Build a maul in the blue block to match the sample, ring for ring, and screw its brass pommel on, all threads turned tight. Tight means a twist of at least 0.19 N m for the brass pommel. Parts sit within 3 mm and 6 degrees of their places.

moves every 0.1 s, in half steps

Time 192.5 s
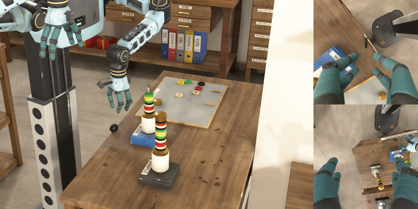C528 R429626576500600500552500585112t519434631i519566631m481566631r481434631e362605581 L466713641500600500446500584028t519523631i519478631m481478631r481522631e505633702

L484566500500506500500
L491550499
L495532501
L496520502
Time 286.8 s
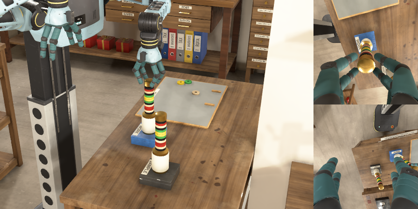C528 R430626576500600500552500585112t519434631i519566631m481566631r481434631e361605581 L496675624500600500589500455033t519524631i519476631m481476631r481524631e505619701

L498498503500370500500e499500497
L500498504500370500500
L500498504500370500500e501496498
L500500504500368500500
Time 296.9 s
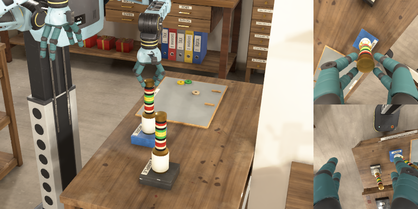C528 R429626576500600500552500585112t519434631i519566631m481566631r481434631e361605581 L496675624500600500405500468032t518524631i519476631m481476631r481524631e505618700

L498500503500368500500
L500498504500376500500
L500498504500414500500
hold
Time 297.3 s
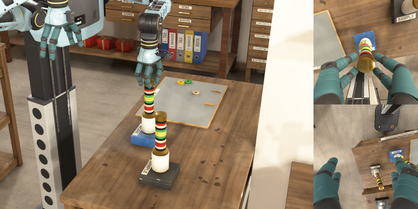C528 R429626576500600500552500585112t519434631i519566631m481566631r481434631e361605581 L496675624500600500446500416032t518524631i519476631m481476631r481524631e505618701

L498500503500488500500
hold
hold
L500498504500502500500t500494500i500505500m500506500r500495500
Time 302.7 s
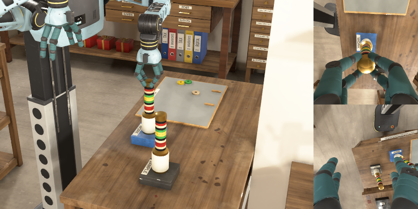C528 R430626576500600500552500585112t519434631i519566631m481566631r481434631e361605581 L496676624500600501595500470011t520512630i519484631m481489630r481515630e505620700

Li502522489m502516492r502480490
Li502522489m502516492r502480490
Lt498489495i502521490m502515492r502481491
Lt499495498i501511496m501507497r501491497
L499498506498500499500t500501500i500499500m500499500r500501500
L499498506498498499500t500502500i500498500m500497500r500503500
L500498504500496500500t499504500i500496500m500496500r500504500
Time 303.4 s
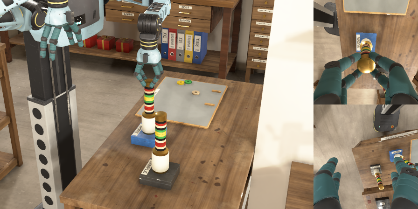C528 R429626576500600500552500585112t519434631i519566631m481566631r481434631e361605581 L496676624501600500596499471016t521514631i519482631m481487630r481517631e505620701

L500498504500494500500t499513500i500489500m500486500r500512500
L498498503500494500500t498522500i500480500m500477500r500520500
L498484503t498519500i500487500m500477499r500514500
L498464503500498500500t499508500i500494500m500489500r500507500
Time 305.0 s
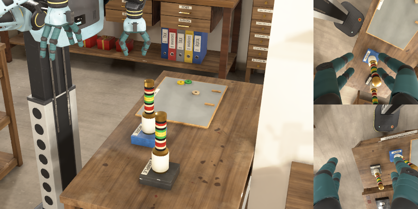C528 R429626576500600500552500585112t519434631i519566631m481566631r481434631e361605581 L482658656500600500600500508050t519533631i519467631m481466631r481533631e517613724

hold
hold
hold
hold
hold
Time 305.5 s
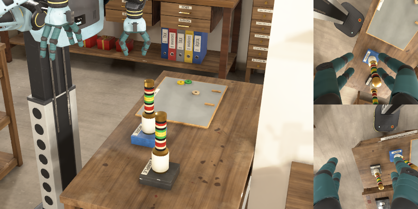C528 R429626576500600500552500586112t519434631i519566631m481566631r481434631e361605581 L482658657500600500600500508050t519533631i519467631m481466631r481533631e517613724

hold
hold
hold
hold
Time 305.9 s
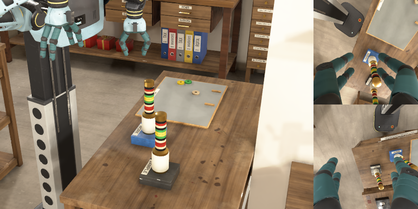C528 R429626576500600500552500585112t519434631i519566631m481566631r481434631e361605581 L482659657500600500600500508050t519533631i519467631m481466631r481533631e517613724

hold
hold
hold
hold
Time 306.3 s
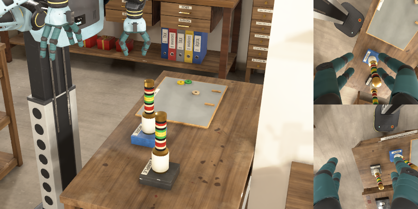C528 R429626576500600500552500585112t519434631i519566631m481566631r481434631e361605581 L482659657500600500600500508050t519533631i519467631m481466631r481533631e517613724

done
